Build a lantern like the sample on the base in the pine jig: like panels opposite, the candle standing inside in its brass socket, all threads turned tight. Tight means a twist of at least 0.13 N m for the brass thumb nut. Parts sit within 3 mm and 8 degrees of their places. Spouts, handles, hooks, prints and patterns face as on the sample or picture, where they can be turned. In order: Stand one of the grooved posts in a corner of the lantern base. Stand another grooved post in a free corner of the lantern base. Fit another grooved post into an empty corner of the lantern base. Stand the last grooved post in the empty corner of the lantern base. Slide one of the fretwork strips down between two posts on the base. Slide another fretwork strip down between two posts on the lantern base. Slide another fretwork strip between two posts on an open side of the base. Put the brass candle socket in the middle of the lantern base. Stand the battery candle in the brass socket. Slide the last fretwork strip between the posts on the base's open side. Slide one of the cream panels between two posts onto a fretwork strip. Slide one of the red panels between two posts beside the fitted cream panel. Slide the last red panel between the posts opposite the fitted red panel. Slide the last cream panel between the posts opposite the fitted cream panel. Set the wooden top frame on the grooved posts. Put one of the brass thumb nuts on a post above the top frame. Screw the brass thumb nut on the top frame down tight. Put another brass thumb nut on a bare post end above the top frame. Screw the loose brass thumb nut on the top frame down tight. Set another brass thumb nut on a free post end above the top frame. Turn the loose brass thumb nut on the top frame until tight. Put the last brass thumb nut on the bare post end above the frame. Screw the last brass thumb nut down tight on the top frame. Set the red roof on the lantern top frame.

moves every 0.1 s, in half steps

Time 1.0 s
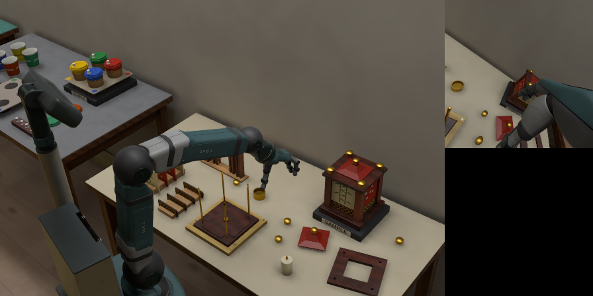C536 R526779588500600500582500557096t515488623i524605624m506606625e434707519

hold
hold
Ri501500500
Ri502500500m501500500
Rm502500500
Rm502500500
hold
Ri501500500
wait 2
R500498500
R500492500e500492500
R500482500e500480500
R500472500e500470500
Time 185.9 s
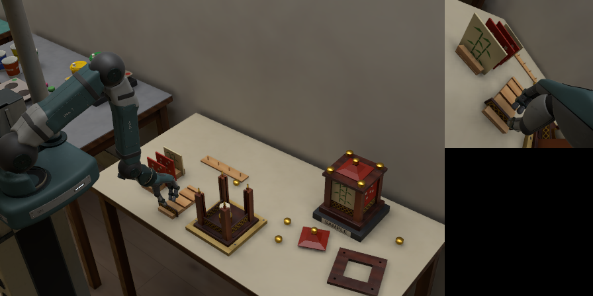C536 R432827623513598488568500574017t515530625i523563625m506563626e408686605

R498520500
R498528500
R500530500
R500524500
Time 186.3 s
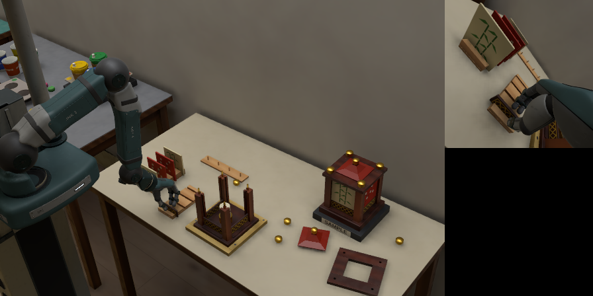C536 R432833623513598488568500574017t515530625i523563625m506563626e410691607

R500516500
hold
hold
hold
Rt500506500i500495500m500494500
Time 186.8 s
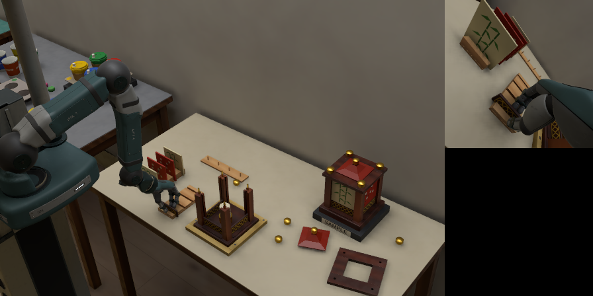C536 R432834623513598488568500574017t515531625i523563625m506563626e411693607

hold
Rt500506500i500495500m500494500
Rt500505500i500495500m500494500
Rt500505500i500495500m500494500
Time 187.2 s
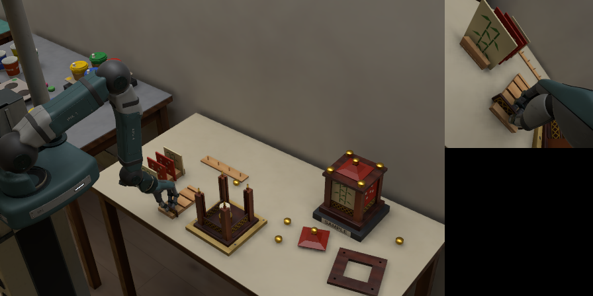C536 R432834623513598488568500574003t515537625i524556626m506555626e410693607

Rt500502500i500495500m500498499
Rt500503499i500499500m500497499
Rt500506498i500499499m500497498
hold
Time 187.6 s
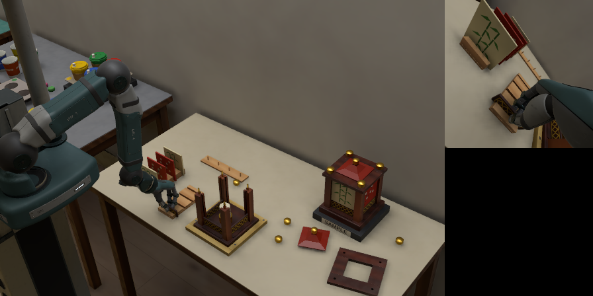C536 R432834623513598488568500574002t515537625i524555626m507555626e410693607

Rt500505498
hold
hold
hold
R500478500
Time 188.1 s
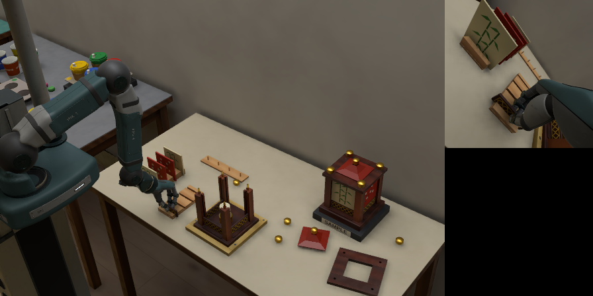C536 R432834623513598488568500574002t515538624i524555625m507555626e411693607

R502454498
R507426497498500500500
R516406498
R535400497495502503500
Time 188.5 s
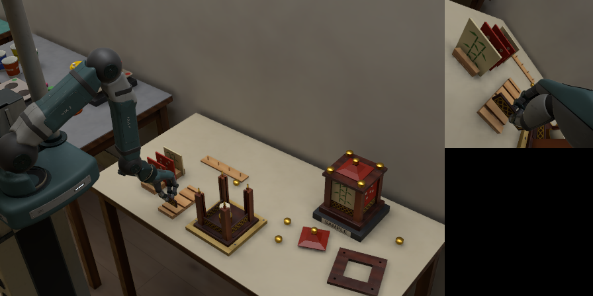C536 R434820623513598487568500574002t515538624i524555626m507555626e405679603

R553406494491504505500
R574422489489504506500
R589436487489504506500
R599448486487502508500
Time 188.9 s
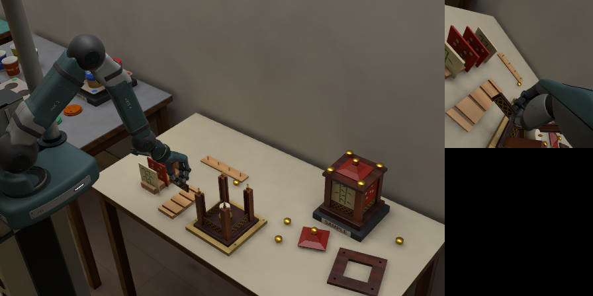C536 R448803621508598480569508571002t515538624i524555626m507555626e399666593

R603456487487502508500
R605462485489500508500
R608462483489500508500
R606462483488500510500
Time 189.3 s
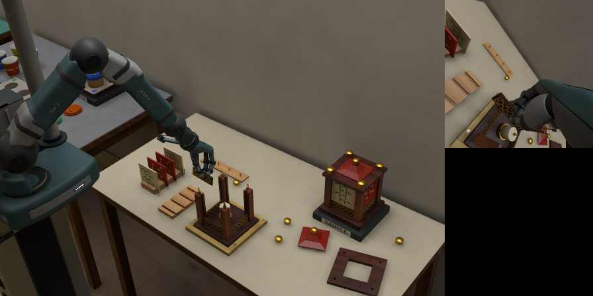C536 R470794618502596472569519570002t515538624i524555626m507555626e403667588

R603464485488498510500
R597470486491496509500
R587484486493498507500
R560510491495498505500
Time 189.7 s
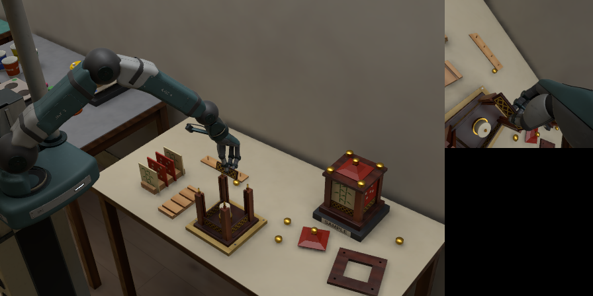C536 R490788615495593465566530569002t515538624i524555626m507555626e411675587

R535534495497498504500
R515536496t501504499i499497499
R505524497
hold
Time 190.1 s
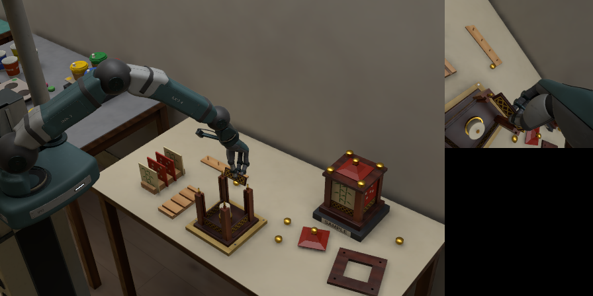C536 R495794614493593463565532569002t516538624i524555625m507555626e415683587

R498502500
hold
hold
R500500500
hold
R500500500500500500500
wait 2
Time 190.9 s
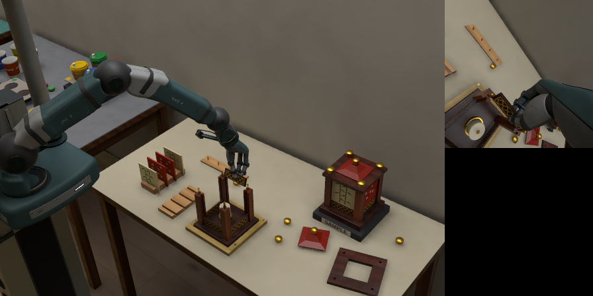C536 R495794614494593463565532569002t516537625i524555625m507554626e415683587

R502502502497498504500
R504504503495494509500
R504504503494494511500
R502504502495496509500
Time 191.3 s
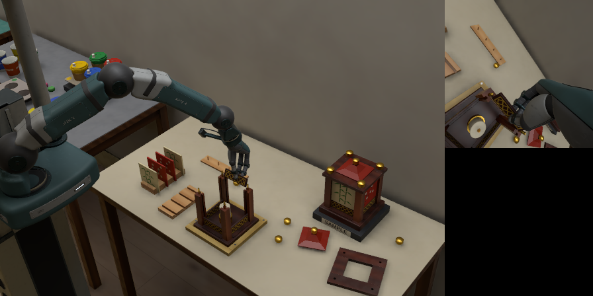C536 R495795614490591460561537570002t516537625i524555625m507554626e417686588

hold
R500502500
R500504498
R500506498500500500500
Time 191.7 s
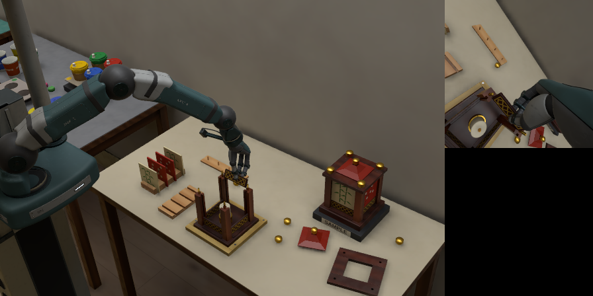C536 R495796614489591459560539570002t516537625i524555625m507554626e417687588

R500504500500500502500
R499502504499500504500
R501504504497500508500
R504506503496500512500
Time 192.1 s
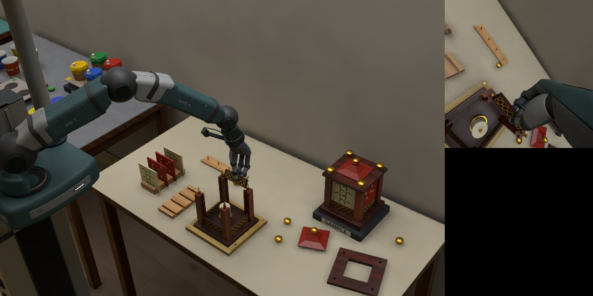C536 R495797615485589458558542569002t516537625i524555625m507554626e418690589

R504504501
R504502501
R502502500500500500500
R500504500
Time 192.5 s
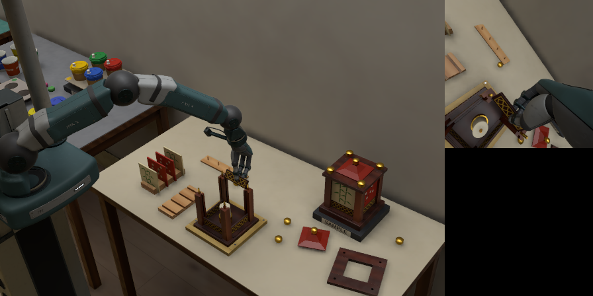C536 R496798615483589457557544569002t516537625i524555625m507554626e420693589

R500504500
hold
hold
hold
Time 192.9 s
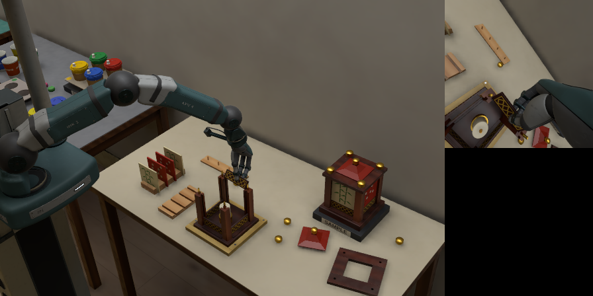C536 R496798615483589457557544569002t516537625i524555625m507554626e420693589

hold
R495502493503506492500
R490504488508510485500
R488506486509510481500
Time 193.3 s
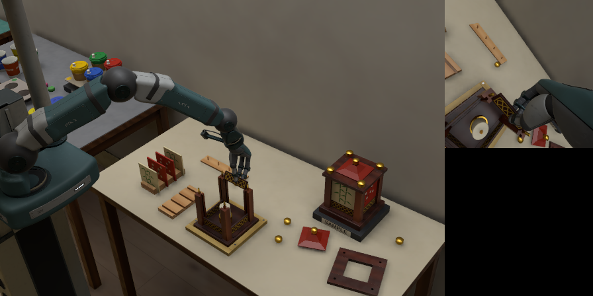C536 R495798614487591461563538568002t516537625i524554625m507554626e418689588

R489508490509510483500
R493514493508508487500
R495518495505506491500
R497528495
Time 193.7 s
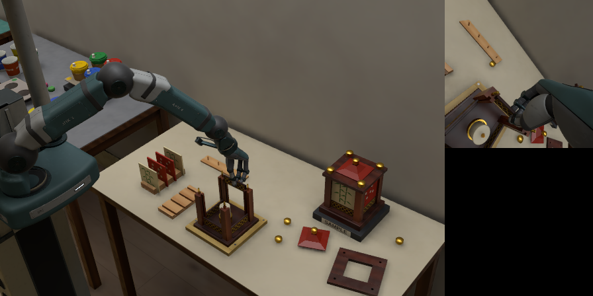C536 R494801613494594466570529566002t516537625i524554625m507554625e417685587

R498542498
R500560500
R498574500
R498580498
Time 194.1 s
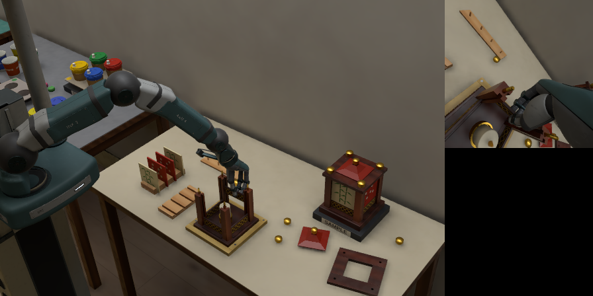C536 R494814613493594466570529566002t516536625i524554625m507554625e420693588

R498580498
R500568498
R498554500
R498534500
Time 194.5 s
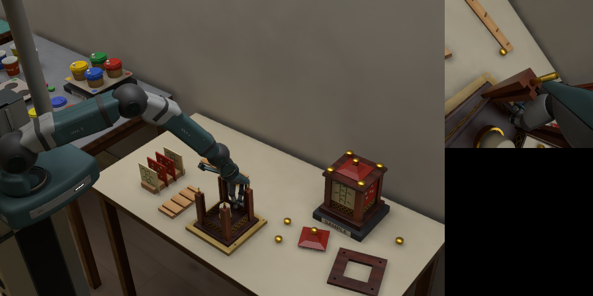C536 R494827613493594466570529566003t516537625i524554625m507554625e423703589

R498520500
hold
R498504498
Ri500499500m499498500
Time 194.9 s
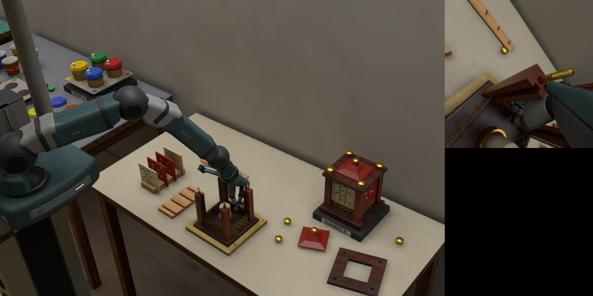C536 R494829613494594466570528566002t516536625i524554625m507554625e423705589

hold
hold
R500500500
hold
hold
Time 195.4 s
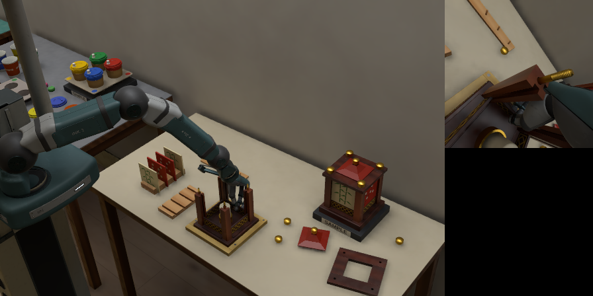C536 R494829613494594466570529566003t515536625i524554625m506554626e423705589

hold
R500500500
hold
hold
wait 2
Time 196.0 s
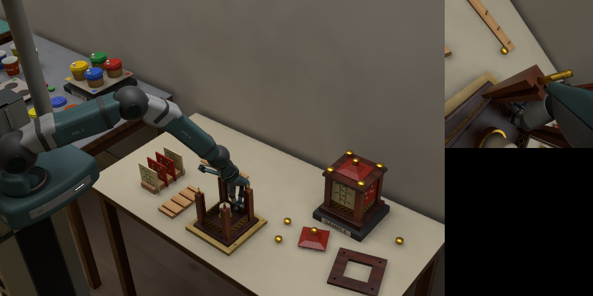C536 R494829613493594466569529566003t515536625i524554625m506554626e423705589

Rt500503500i500499500m500499500
R498502498t500501500i500499500m500499500
R498504498t500498500i500502500m500502500
Rt500496500i500505500m500505500
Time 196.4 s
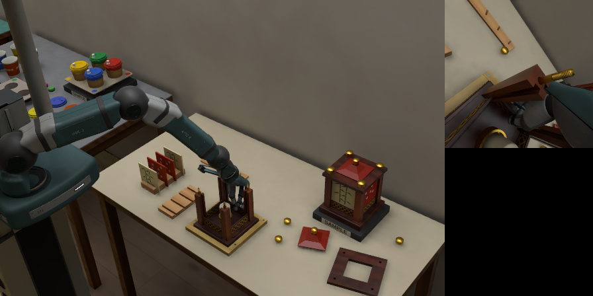C536 R494829613493594466569529566005t515535625i524555625m506556626e423705589

Rt500494499i500508500m500509500
R500500498t500496499i500507500m500507499
Rt500499499i500504500m500503499
Ri500501500
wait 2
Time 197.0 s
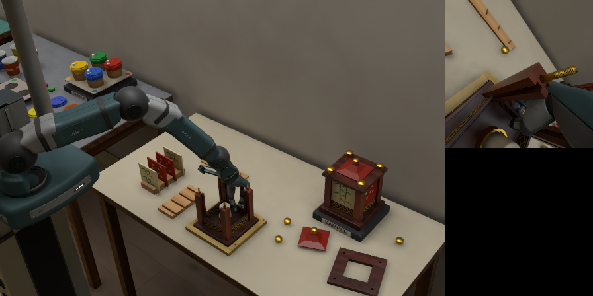C536 R494829613493594466570529566016t515531624i524562625m506563625e423706589

R500474500
R500446500
R500418500
R498402500
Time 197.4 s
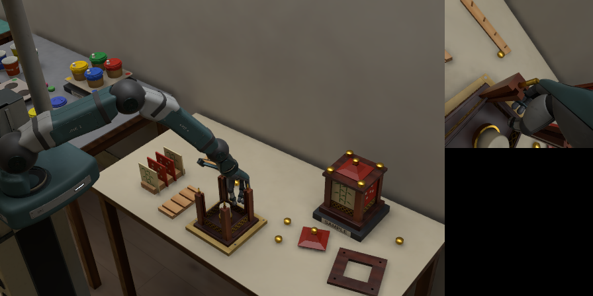C536 R494819613494594466570528566016t515531624i524562625m506562625e421698589

R500394500
R500400500
R500424498
R500450498
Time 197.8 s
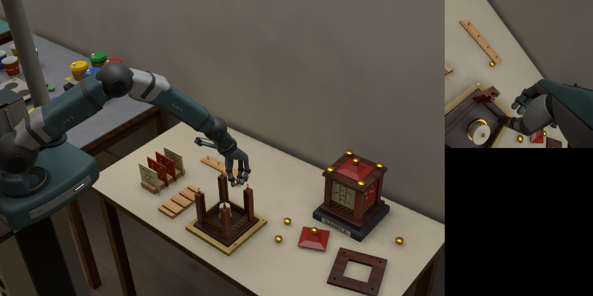C536 R494799613494594466570528566016t515531624i524562625m506562625e416684587

R500476498
hold
hold
hold
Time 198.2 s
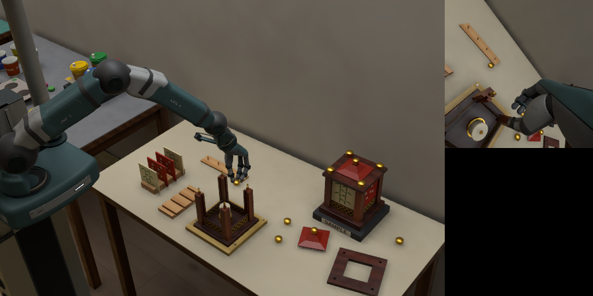C536 R494796613493594466570529566016t515531624i524562625m506562625e415682586

B502500504
B507500517
R500500502 B514500536
B520501553
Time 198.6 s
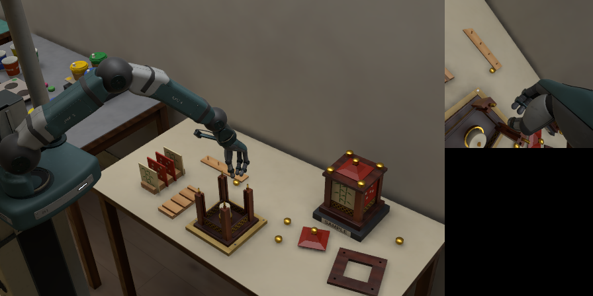C536 R493796621496594466565529570016t515531624i524562625m506562625e416682589

R500502502 B524501563
R500500502 B525502565
B524501561
B520501550
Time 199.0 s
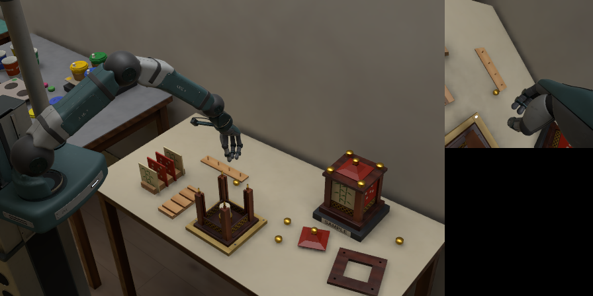C536 R490796644502594466551529581016t515531624i524562625m506562625e420682598

R500500498 B514501534
B506500516
R500500498
hold
